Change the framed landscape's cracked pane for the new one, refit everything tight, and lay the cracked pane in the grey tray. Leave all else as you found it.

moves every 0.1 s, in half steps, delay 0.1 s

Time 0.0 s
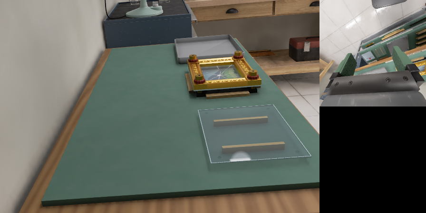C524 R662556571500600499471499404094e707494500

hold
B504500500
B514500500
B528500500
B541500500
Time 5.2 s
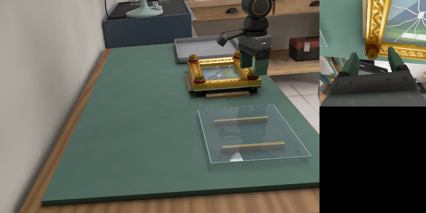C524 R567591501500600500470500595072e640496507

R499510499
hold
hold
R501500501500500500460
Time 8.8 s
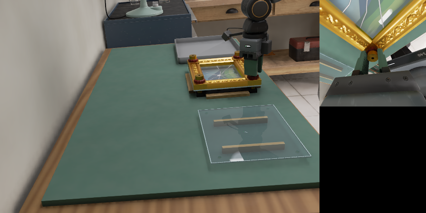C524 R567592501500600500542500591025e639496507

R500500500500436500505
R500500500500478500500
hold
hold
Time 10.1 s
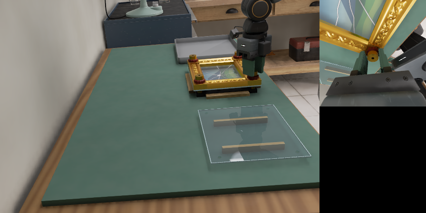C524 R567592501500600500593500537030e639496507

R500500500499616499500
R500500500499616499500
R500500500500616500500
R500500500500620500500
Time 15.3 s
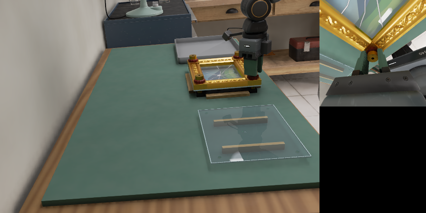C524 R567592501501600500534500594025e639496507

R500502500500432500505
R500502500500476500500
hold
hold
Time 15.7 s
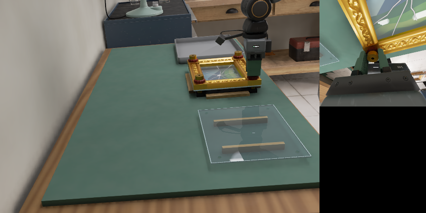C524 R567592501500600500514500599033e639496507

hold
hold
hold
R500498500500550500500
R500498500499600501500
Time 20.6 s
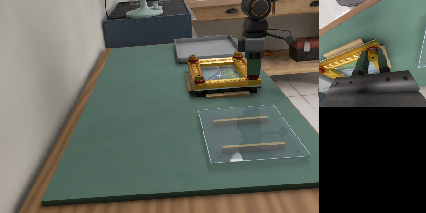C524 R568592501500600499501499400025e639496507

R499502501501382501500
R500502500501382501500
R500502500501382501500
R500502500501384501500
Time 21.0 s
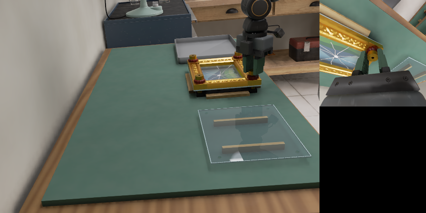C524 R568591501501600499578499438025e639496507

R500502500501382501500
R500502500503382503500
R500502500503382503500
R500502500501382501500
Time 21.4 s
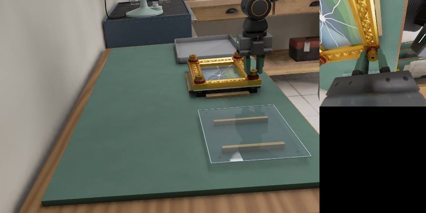C524 R567591501500600500598500522025e639496507

R500502500501382501500
R500502500501382501500
R500502500501380501500
R500502500500390500510
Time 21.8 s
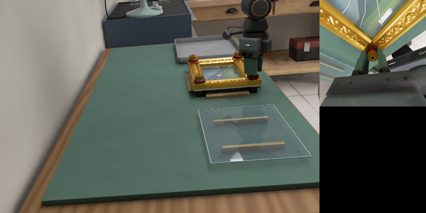C524 R567591501500600500533500594025e639496507

R500502500500434500506
R500502500501476501500
hold
R500500500500500500500
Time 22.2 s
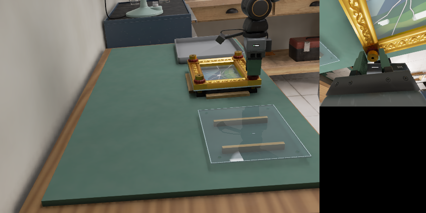C524 R567592501500600500514500599035e639496507

hold
hold
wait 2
R500500500500550500500
R500500500499600499500
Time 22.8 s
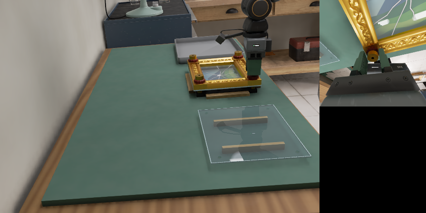C524 R567592501500600500528500596031e639496507

R500500500497618500500
R500500500500620500500
R500500500500616500500
R500500500500616500500
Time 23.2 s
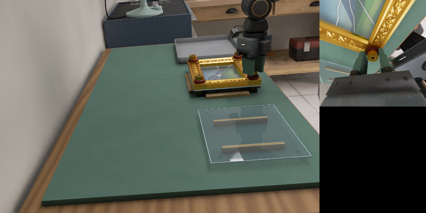C524 R567592501500600500592500539031e639496507

R500500500499620499500
R500500500497618500500
R500500500499616501500
R500500500500618500500
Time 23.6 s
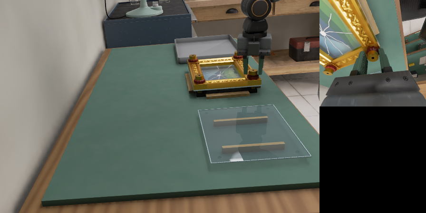C524 R567592501500600499587500452031e639496507

R500500500499618499500
R500500500499618499500
R500500500500618500500
R500500500500616500500
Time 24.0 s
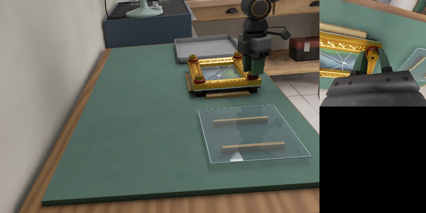C524 R567592501500600500517500401031e639496507

R500500500499618501500
R500500500499620501500
R500500500497620500500
R500500500499618499500
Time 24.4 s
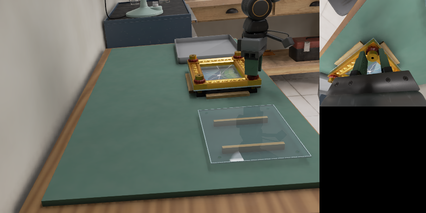C524 R567592501500600500433500426031e639496507

R500500500499618499500
R500500500500616500500
R500500500500616500500
R500500500499618501500
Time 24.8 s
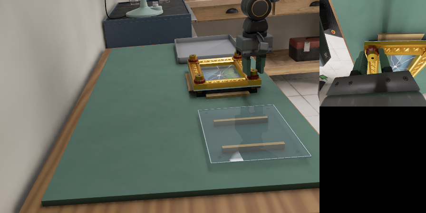C524 R567592501500600500400500506031e639496507

R500500500499618501500
R501500501500620500500
R500500500499618499500
R500500500497610500468
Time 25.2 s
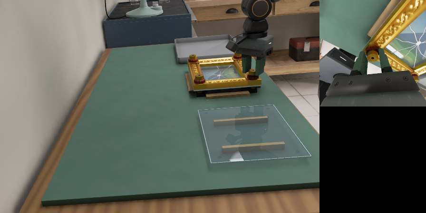C524 R567592501500600500442500582031e639496507

R500500500500568500500
hold
R500500500500504500500
hold
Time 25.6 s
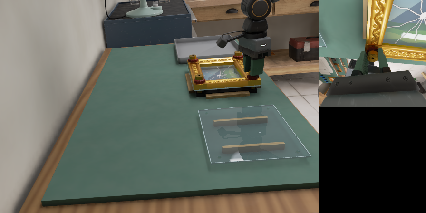C524 R567592501500600500470500595026e639496507

hold
R500500500500490500500
R500500500500450500500
R500500500500406500500
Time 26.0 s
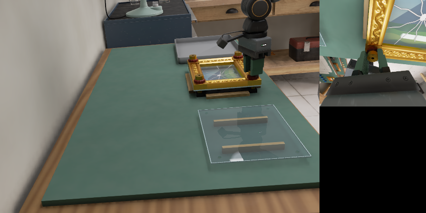C524 R567592501500600500455500589025e639496507

R500500500501386501500
R500500500501384501500
R500500500501382501500
R500500500501382501500
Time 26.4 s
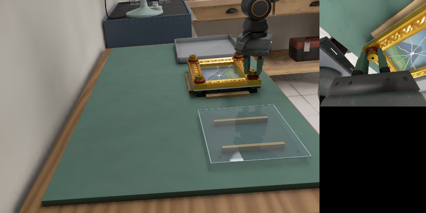C524 R567592501500600499403501523025e639496507

R499500501501380501500
R499500501501382501500
R499500501501382501500
R499500501501382501500
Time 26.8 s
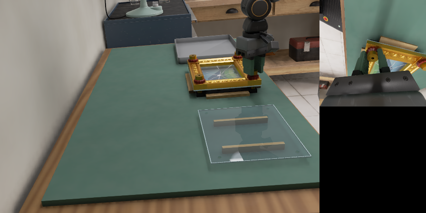C524 R568592501501600499429500429025e639496507

R499500501501380501500
R499500501501382501500
R499500501501382501500
R499500501501382501500
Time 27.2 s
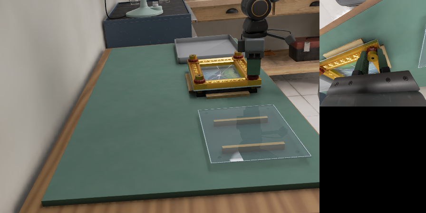C524 R568592501501600499500499400025e639496507

R500500500501382501500
R500500500501382501500
R500500500501382501500
R500500500501380501500
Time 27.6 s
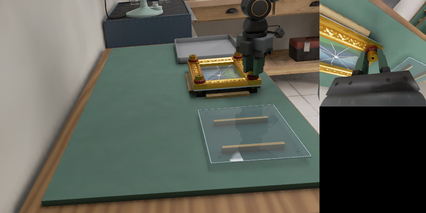C524 R568592501501600499579499438025e639496507

R500500500501382501500
R500500500501382501500
R500500500501382501500
R500500500500382503500
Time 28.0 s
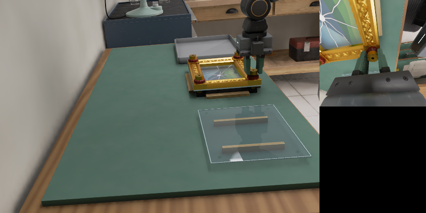C524 R568592501501600500598499522025e639496507

R500500500500380503500
R500500500500382503500
R500500500501382501500
R500500500501390501510
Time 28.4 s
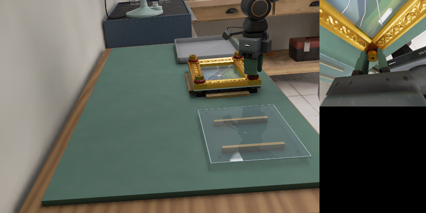C524 R567592501501600500544500590025e639496507

R500500500499430501505
R500500500500476500500
hold
hold
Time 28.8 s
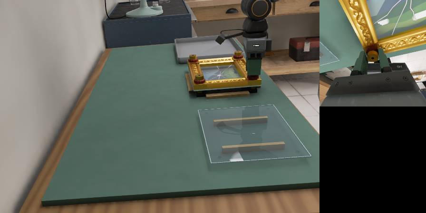C524 R567592501501600500514500599030e639496507

hold
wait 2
R500500500499550501500
R500500500499600501500
R500500500500616500500
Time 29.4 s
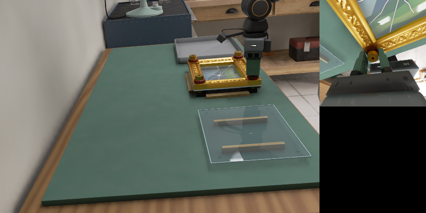C524 R567592501500600500558500581030e639496507

R500500500499618499500
R500500500499616499500
R500498500500616500500
R500498500500618500500
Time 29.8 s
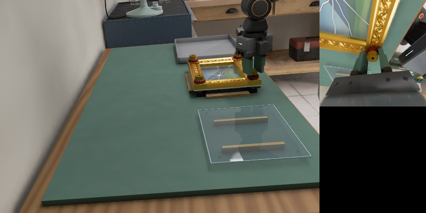C524 R567591501500600500599500517030e639496507

R500500500499620501500
R500500500499618501500
R500498500499618499500
R500498500499618499500
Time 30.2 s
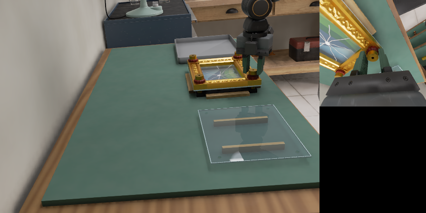C524 R568591501500600500575500434030e639496507

R499500501500610500469
R500500500500568500500
hold
R500500500500504500500
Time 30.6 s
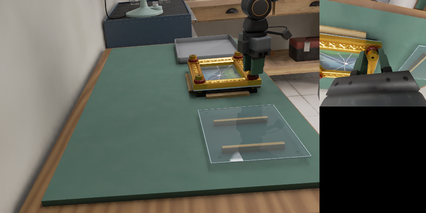C524 R567591501500600500531500405030e639496507

hold
hold
R500500500500492500500
R500500500500450500500
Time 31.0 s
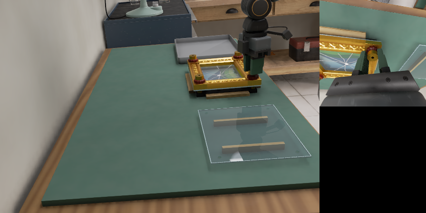C524 R567591501500600500538500407025e639496507

R500500500500406500500
R500500500500388500500
R500500500500384500500
R500500500501384501500
